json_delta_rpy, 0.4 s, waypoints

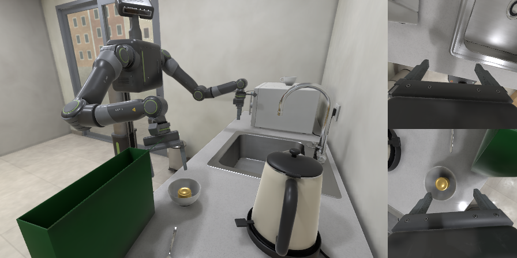R 472 -526 1022, 24 -17 -95, -89 -42 -15, 99. L 641 234 1024, 0 0 -100, 0 -100 0, 110. Camera 712 -1007 1342, -28 90 -32, 95 30 -1

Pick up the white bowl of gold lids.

{"right": {"position": {"x": 4.5, "y": -19.6, "z": -33.4}, "rotation": {"roll": 0.2, "pitch": 0.2, "yaw": -0.1}, "grip": 0.79}, "left": {"position": {"x": -0.1, "y": -0.1, "z": 0.0}, "rotation": {"roll": -0.1, "pitch": -0.1, "yaw": 0.0}}}
